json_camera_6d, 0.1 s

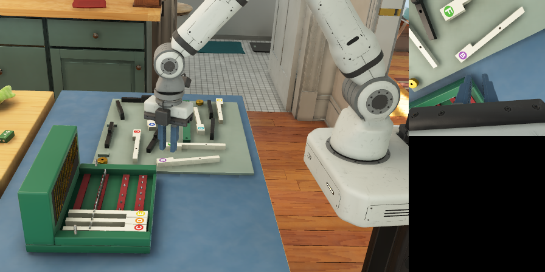R -91 24 1224, -4 89 46, 94 19 -28, 19. Camera 1571, 5 -88 -47
{"arm": {"position": [-0.091, 0.024, 1.224], "rotation": [0.335, -0.422, 0.842, 0.941, 0.192, -0.278], "gripper": 0.019}}

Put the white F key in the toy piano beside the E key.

{"arm": {"position": [-0.071, 0.007, 1.258], "rotation": [0.656, -0.320, 0.684, 0.753, 0.334, -0.567], "gripper": 0.019}}
